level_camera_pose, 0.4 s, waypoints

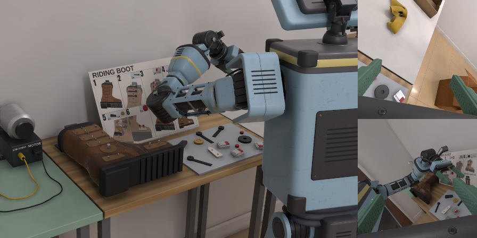R 578 493 1896, -99 7 -15, -11 35 93, 110. L 273 691 1950, 73 59 34, 66 -48 -58, 110. Base. Camera 978, 2 42 91, 100 -5 0
R644623724401507485489535593110 L568673738573559534566452442110 B500500500

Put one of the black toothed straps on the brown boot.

L571696744549583527581469449110
